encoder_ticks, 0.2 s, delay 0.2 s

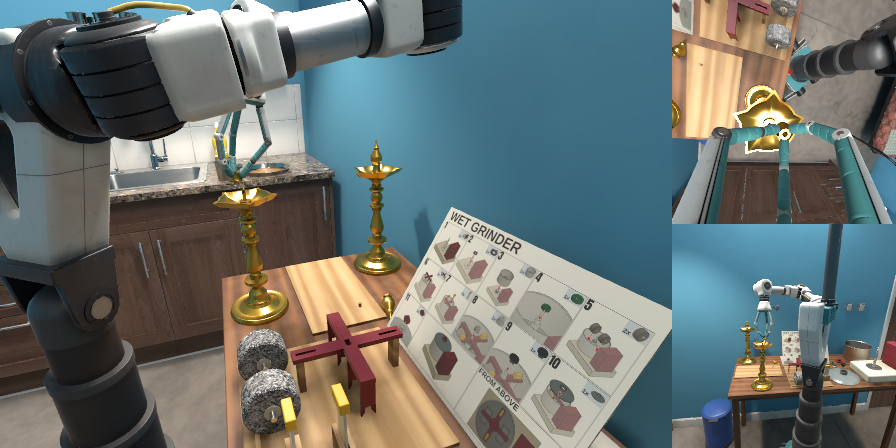R joints 108 50 -96 118 -65 85 138, 347 -85 354, -16 19 -97, -32 92 23, 14, tips 0 -13 198, 12 7 199, -12 7 199. Torso joints 402. Base. Camera -297 -559 509, 87 34 -35, 34 -94 -5
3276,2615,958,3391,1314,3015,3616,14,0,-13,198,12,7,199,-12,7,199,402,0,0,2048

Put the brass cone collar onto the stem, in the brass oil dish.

3265,2603,952,3363,1297,3012,3599,1,0,-7,196,-2,2,194,2,2,194,402,0,0,2048
